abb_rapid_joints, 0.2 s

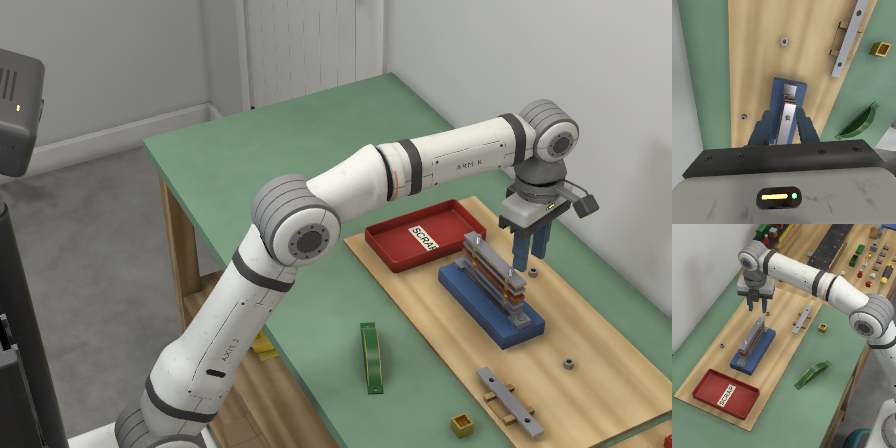R joints 5 28 62 0 91 -111, 646 -51 162, 0 0 -100, -96 -27 0, 34. Torso joints 294. Base. Camera -149 -980 1154, 36 70 -62, 89 -46 -1
MoveAbsJ [4.9,27.5,61.5,-0.3,90.8,-110.8], vmax, fine, tool0;
g_MoveTo 34.0;
Set_torso [294.0];
Set_base [0.0,0.0,0.0];

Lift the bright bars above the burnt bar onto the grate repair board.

MoveAbsJ [0.9,26.7,58.8,-0.1,94.7,-97.4], vmax, fine, tool0;
Set_base [-0.1,0.0,0.0];
